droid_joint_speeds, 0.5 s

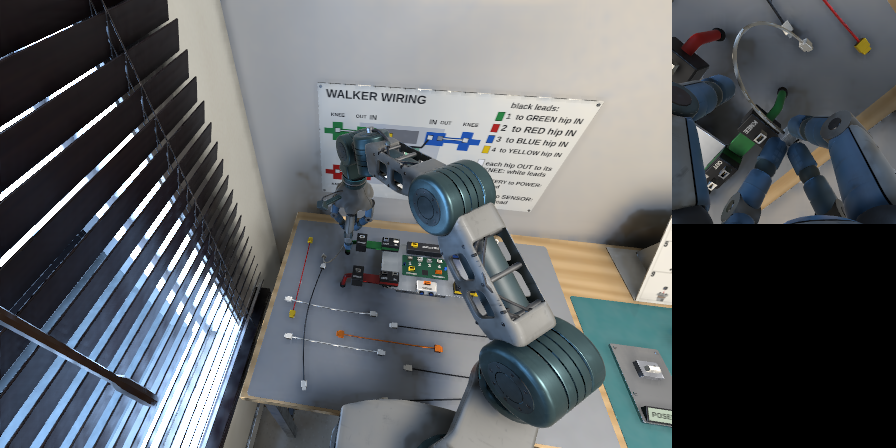R joints 25 -64 53 60 1 67 37, 608 247 134, 0 -1 -100, 100 2 0, 70, tips 0 -70 158, 18 0 160, 0 18 158, -10 0 158. Torso joints 577. Base. Camera 17 179 804, 65 13 -75, 19 -98 0

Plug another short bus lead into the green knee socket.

[0.15, -0.09, -0.02, 0.10, 0.01, -0.07, -0.12, 0.57, 0.000, 0.000, 0.000, 0.000, 0.000, 0.000, 0.000, 0.000, 0.000, 0.000, 0.000, 0.000, 0.002, 0.000, 0.000, 0.000]
